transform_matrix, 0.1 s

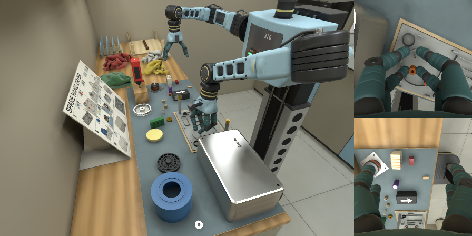R 371 -396 1043, -1 0 -100, -100 1 1, 112, tips 19 -66 131, 19 66 131, -19 66 131, -19 -66 131. L 421 139 945, 17 8 -98, 38 -93 -1, 8, tips 19 12 131, 19 -12 131, -19 -13 132, -19 12 131. Base. Camera 655 659 1440, -20 -76 -62, -96 28 -3
right matrix: -0.009 -1.000 -0.008 0.371 -1.000 0.009 0.001 -0.396 -0.001 0.008 -1.000 1.043; gripper: 0.112; thumb: 0.019 -0.066 0.131; index: 0.019 0.066 0.131; middle: -0.019 0.066 0.131; ring: -0.019 -0.066 0.131
left matrix: 0.911 0.376 0.170 0.421 0.368 -0.926 0.078 0.139 0.187 -0.008 -0.982 0.945; gripper: 0.008; thumb: 0.019 0.012 0.131; index: 0.019 -0.012 0.131; middle: -0.019 -0.013 0.132; ring: -0.019 0.012 0.131
base: 0.000 0.000 0.000

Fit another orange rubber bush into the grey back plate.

right matrix: -0.009 -1.000 -0.008 0.371 -1.000 0.009 0.000 -0.395 0.000 0.008 -1.000 1.043
left matrix: 0.982 0.046 0.186 0.407 0.043 -0.999 0.018 0.134 0.186 -0.009 -0.982 0.946; middle: -0.019 -0.007 0.130; ring: -0.019 0.006 0.129
